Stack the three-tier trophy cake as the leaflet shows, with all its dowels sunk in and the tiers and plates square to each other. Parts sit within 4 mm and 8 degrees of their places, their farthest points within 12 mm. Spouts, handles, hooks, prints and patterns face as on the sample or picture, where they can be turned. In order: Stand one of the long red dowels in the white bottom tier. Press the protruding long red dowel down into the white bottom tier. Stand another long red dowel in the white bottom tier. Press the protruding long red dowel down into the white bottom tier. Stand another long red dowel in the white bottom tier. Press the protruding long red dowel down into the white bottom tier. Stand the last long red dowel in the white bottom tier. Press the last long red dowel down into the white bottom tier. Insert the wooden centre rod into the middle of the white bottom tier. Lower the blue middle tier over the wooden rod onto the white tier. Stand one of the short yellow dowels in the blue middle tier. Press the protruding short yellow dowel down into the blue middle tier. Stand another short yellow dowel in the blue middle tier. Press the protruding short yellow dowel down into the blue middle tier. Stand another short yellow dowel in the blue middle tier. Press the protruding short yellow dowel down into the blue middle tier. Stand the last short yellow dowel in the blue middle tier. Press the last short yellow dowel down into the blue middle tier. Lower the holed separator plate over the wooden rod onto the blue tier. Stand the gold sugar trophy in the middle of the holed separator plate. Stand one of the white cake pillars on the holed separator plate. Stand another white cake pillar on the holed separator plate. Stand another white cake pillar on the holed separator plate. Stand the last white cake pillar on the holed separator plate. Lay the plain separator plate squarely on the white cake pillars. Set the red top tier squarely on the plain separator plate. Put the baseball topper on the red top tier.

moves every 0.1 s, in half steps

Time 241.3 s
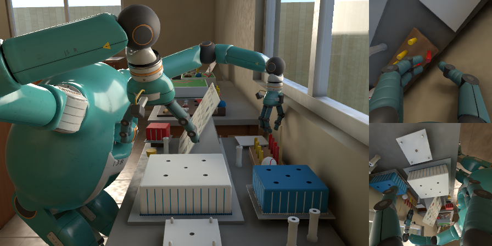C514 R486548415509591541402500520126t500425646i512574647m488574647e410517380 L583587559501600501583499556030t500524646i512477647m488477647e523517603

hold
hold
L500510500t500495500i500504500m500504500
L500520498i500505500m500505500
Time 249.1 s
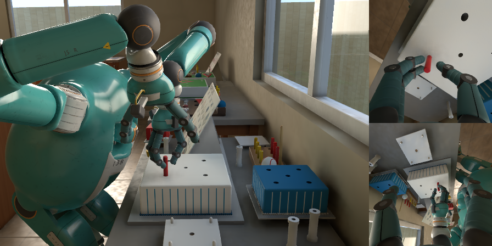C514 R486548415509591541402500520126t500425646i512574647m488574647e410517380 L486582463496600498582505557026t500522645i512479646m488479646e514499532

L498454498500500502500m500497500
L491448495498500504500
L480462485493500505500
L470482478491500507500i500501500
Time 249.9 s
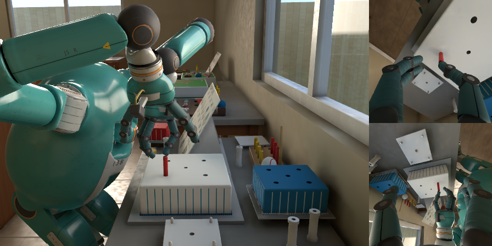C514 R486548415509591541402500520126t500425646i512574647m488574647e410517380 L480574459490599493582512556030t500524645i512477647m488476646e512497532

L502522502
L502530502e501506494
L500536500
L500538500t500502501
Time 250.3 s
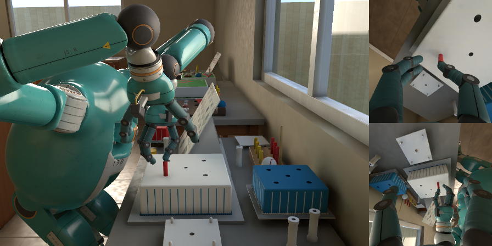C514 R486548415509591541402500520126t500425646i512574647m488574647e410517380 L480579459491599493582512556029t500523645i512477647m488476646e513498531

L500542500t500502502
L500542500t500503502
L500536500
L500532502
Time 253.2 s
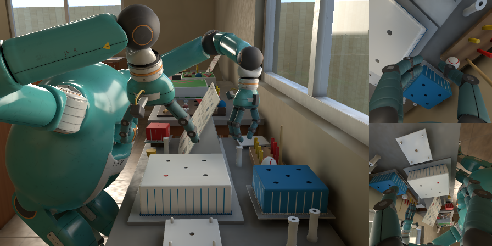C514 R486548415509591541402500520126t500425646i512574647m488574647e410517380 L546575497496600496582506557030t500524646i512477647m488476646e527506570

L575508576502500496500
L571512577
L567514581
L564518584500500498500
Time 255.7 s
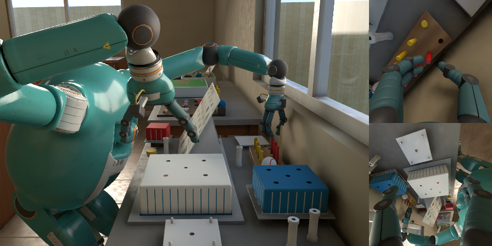C514 R486548415509591541402500520126t500425646i512574647m488574647e410517380 L582589547500600500582500557026t500522646i512479647m488478646e526518597

L500526496t500495500i500506500
L500528496t500495500i500506500m500505500
L500526498t500495500i500506500m500505500
L500520500t500495500i500506500m500505500
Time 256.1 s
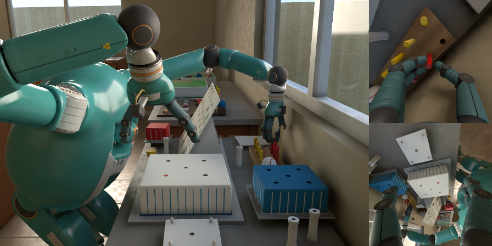C514 R486548415509591541402500520126t500425646i512574647m488574647e410517380 L582595546500600500582500557014t500516646i512486647m488484647e527521596

Lt500495500i500506500m500505500
Lt500495500i500506500m500505500
Lt500495500i500506500m500505500
Lt500495500i500506499m500505500
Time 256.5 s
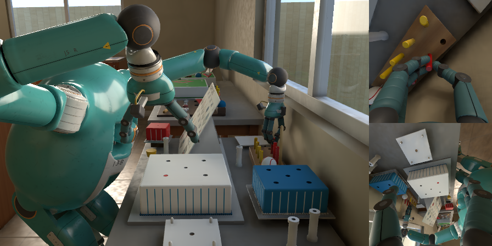C514 R486548415509591541402500520126t500425646i512574647m488574647e410517380 L582596546500600500583500556004t500511646i512492648m488489647e527521596

Lt500500499i500501499m500505500
Lt500498499i500503499m500501499
Lt500494497i500505498m500503498
Lt500492497m500503498
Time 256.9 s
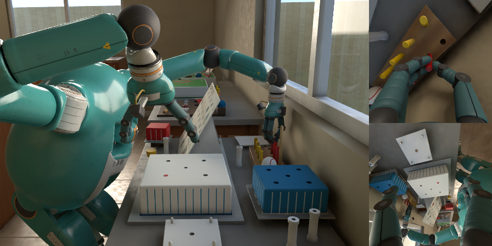C514 R486548415509591541402500520126t500425646i512574647m488574647e410517380 L582595546500600500583500556001t500511645i512494647m488490646e527521596

L500486500
L500472500m500505498
L500456500
L496448498
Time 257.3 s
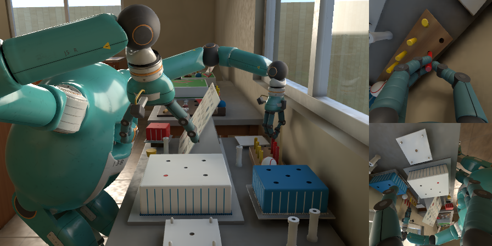C514 R486548415509591541402500520126t500425646i512574647m488574647e410517380 L582588546501600500582500557000t500510645i512494647m488490646e526519597

L484436484500502500500
L468430468500506500500e486462498
L448442449500510500500e489462493
L433462435502512500500e491470489
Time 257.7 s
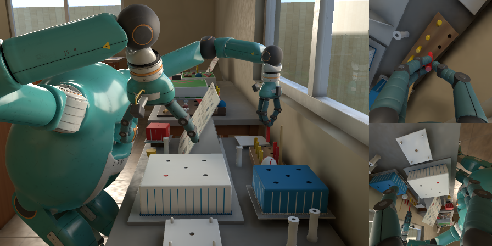C514 R486548415509591541402500520126t500425646i512574647m488574647e410517380 L573575538501600500585499552000t500510645i512494647m488490646e524512596

L428472431502512500500e496476483
L426472429500512502500e499478478
L426472429498514502500e499476474
L426474431500514500500
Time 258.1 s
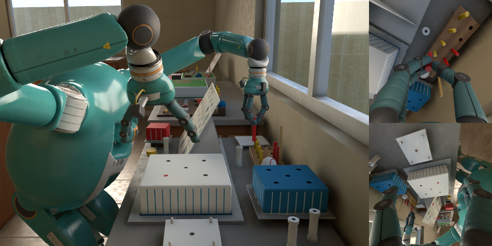C514 R486548415509591541402500520126t500425646i512574647m488574647e410517380 L557569523501600500590499543000t500510645i512494647m488490646e523507592

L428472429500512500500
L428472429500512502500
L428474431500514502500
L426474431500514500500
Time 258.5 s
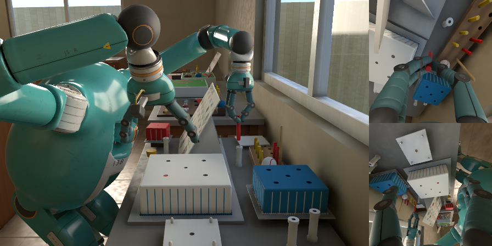C514 R486548415509591541402500520126t500425646i512574647m488574647e410517380 L541563507501600500594499534000t500509645i512494647m488490646e524502582

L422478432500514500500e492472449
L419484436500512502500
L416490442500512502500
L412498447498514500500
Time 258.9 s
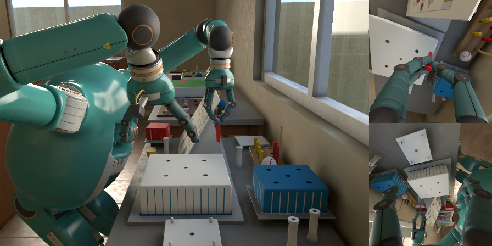C514 R486548415509591541402500520126t500425646i512574647m488574647e410517380 L522561494501600500597499525000t500509645i512494647m488490646e522496571

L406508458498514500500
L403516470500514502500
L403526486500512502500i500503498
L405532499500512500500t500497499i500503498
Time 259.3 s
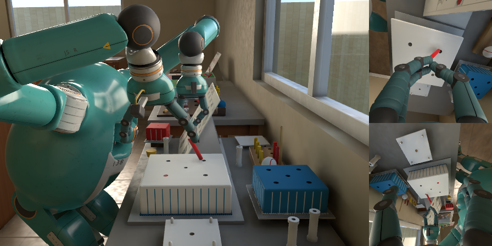C514 R486548415509591541402500520126t500425646i512574647m488574647e410517380 L501565489501600500599499515000t500506644i512497645m488494645e520494562

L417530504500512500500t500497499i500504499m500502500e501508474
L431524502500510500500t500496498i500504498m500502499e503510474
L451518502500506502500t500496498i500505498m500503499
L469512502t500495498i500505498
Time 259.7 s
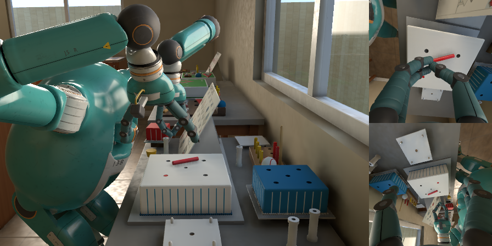C514 R486548415509591541402500520126t500425646i512574647m488574647e410517380 L487570490501600500600499509000t500505643i512497645m488495645e519494556

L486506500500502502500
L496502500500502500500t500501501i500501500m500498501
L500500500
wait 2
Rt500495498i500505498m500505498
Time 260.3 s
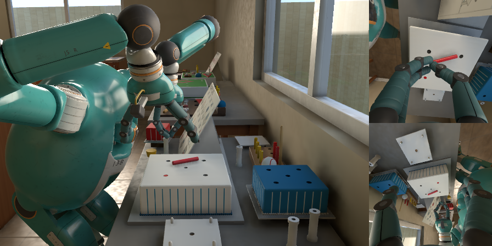C514 R486548415509591541402500520126t500425646i512574647m488574647e410517380 L486570490500600500600500508000t500506644i512497646m488494645e519494555

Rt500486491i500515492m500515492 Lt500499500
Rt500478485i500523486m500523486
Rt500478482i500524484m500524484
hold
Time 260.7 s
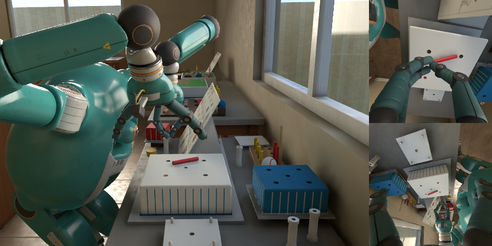C514 R486548415509591541402500520126t500406633i512594635m488594635e410517380 L486570490500600500600500508000t500506645i512497646m488493645e519494555

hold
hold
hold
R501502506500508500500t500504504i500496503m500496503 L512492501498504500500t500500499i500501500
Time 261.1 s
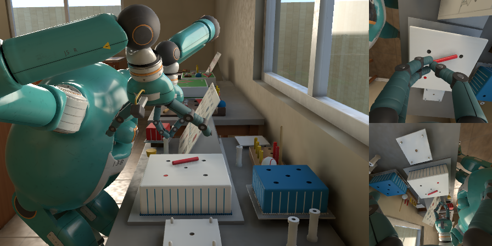C514 R486548415509591541402500520126t500399626i512602629m488602629e410517380 L486570490500600500600500508000t500506645i512497646m488493645e519494555

R503504512500518502500t500512510i500487508m500487508 L526480503494510501500t500515505i500485505m500485505
R504508521498530504500t500512510 L545466508492516503500t500542507i500458506m500458506
R507512527497542506500t500511509i500489506m500489506 L563454510488522503500t500556503i500440501m500442501
R508514533497550506500t500510508i500491506m500491506 L575444511486528502500t500551497i500450498m500454498
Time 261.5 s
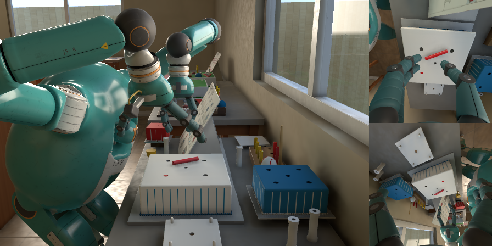C514 R487550419515592537409498541126t500410636i512590637m488590637e408516380 L496563491499600493600501496062t500540652i512463653m488460652e522496565

R508514537499554506500t500510507i500487508m500487508 L581440514486532502500t500532494i500466494m500469495
R508514537499556506500t500512508i500488508m500488508 L583438514484532502500t500516495
R508514535497556508500t500512505i500488506m500488506 L585438512484532502500m500493498
R508514535497556508500t500511503i500489503m500488503 L585440512484532502500e502512534
